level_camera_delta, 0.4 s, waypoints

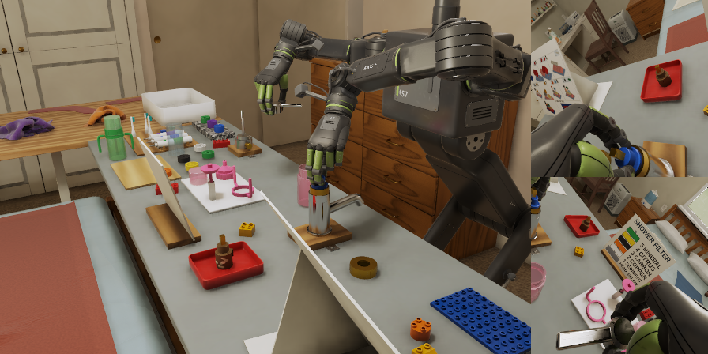R 14 324 1319, -1 100 0, -66 -1 -75, 30, tips 15 24 124, 23 69 125, 6 68 126, -10 43 56, -22 42 50. L 104 395 972, -4 100 -2, 45 4 89, 16, tips 15 -30 124, 24 -61 126, 6 -60 125, -10 -43 56, -22 -41 51. Base. Camera 546, -1 37 93, 100 4 0

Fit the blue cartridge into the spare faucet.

R499500499500500500485t502527491i498487496m500487495r500500500l501499501 L500495500500500499526t500518500i500481500m500480500r500501502l501501501 B500500500
